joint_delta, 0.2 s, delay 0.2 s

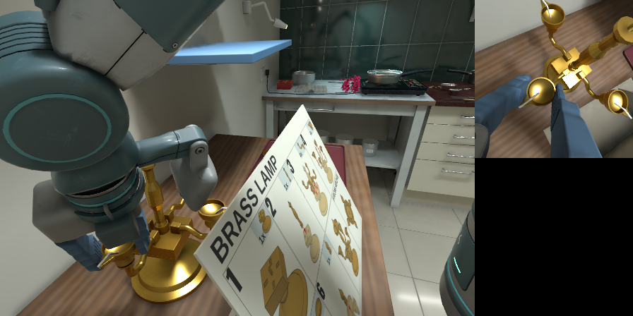R joints -45 47 81 -32 52 -86, 575 397 157, 34 -24 -91, -51 -86 4, 41. Torso joints 253. Base. Camera 300 524 412, 53 -72 -45, -82 -57 -5

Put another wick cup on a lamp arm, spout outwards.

R501505497500501497490 B500500500
